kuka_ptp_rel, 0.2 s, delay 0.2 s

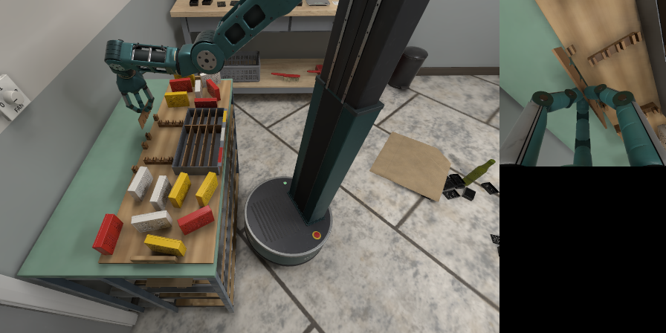R joints 26 43 52 -34 -73 -120, 559 -298 962, 0 0 -100, -14 99 0, 0, tips 0 -7 150, 10 5 151, -6 3 150. Torso joints 800. Base. Camera 444 517 1505, -22 -58 -78, -93 37 -1

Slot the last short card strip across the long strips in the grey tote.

PTP_REL {A1 0.02, A2 0.19, A3 -0.15, A4 0.02, A5 -0.03, A6 -0.06}
GRIP(0.2)
SET_torso({t1 6.7})
